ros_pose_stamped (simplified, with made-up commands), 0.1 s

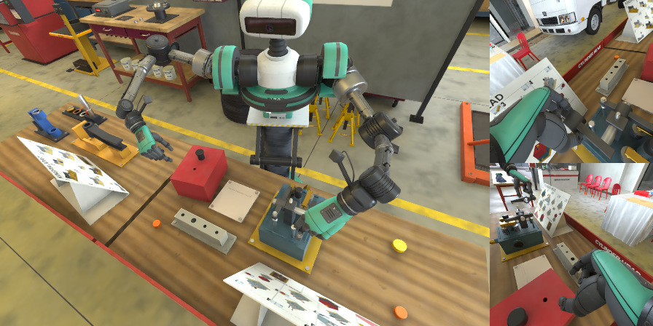R 372 -379 1040, -18 50 -84, 94 34 0, 29, tips 15 17 125, 15 77 125, 6 43 74, -10 40 66, -22 39 59. L 602 126 1048, -26 -23 -94, -65 76 -1, 22, tips 15 -21 124, 15 -72 125, 6 -45 63, -10 -43 56, -22 -42 51. Base. Camera 938 73 1647, -66 -19 -73, -17 98 -10
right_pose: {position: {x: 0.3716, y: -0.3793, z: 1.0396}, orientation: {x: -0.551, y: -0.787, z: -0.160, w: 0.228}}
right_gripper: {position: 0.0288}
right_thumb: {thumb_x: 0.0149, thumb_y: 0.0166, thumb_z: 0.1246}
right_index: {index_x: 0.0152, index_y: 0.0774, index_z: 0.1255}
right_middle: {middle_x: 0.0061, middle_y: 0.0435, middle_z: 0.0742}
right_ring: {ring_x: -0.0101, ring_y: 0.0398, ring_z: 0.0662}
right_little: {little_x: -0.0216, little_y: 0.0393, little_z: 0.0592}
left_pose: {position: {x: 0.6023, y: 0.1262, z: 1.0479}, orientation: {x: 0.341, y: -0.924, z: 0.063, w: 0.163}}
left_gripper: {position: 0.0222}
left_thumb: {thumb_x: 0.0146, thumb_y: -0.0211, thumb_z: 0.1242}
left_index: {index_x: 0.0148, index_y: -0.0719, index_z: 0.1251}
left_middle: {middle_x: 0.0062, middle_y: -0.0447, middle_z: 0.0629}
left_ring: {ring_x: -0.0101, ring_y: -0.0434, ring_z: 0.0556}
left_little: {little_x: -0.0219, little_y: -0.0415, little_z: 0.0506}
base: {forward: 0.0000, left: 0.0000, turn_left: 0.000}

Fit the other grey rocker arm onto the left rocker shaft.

right_pose: {position: {x: 0.3710, y: -0.3796, z: 1.0396}, orientation: {x: -0.551, y: -0.787, z: -0.160, w: 0.228}}
right_gripper: {position: 0.0283}
right_thumb: {thumb_x: 0.0150, thumb_y: 0.0168, thumb_z: 0.1242}
right_index: {index_x: 0.0146, index_y: 0.0778, index_z: 0.1255}
right_middle: {middle_x: 0.0061, middle_y: 0.0437, middle_z: 0.0735}
right_ring: {ring_x: -0.0102, ring_y: 0.0399, ring_z: 0.0663}
right_little: {little_x: -0.0215, little_y: 0.0386, little_z: 0.0594}
left_pose: {position: {x: 0.5796, y: 0.1604, z: 1.0165}, orientation: {x: 0.334, y: -0.926, z: 0.061, w: 0.165}}
left_gripper: {position: 0.0073}
left_thumb: {thumb_x: 0.0181, thumb_y: -0.0507, thumb_z: 0.1151}
left_index: {index_x: 0.0189, index_y: -0.0440, index_z: 0.1161}
left_middle: {middle_x: 0.0062, middle_y: -0.0445, middle_z: 0.0635}
left_ring: {ring_x: -0.0102, ring_y: -0.0437, ring_z: 0.0554}
left_little: {little_x: -0.0215, little_y: -0.0415, little_z: 0.0506}
base: {forward: 0.0001, left: -0.0001, turn_left: 0.000}
